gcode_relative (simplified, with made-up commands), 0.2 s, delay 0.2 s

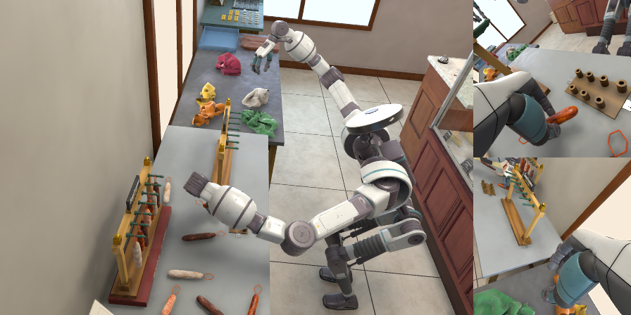R 656 -605 343, 1 0 -100, 77 64 1, 37, tips 22 29 153, 30 87 155, 6 86 154. L 836 265 67, 3 0 -100, 42 91 1, 5, tips 21 -41 153, 23 -79 155, 9 -54 84. Base. Camera 758 1468 1332, 0 -78 -62, -100 -6 8

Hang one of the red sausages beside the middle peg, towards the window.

T2 G91 G1 X-32.6 Y-23.6 Z17.7 A-0.2 B-4.6 C5.2 S0.0
T2 M100 (middle) 0.0 -1.1 -1.3
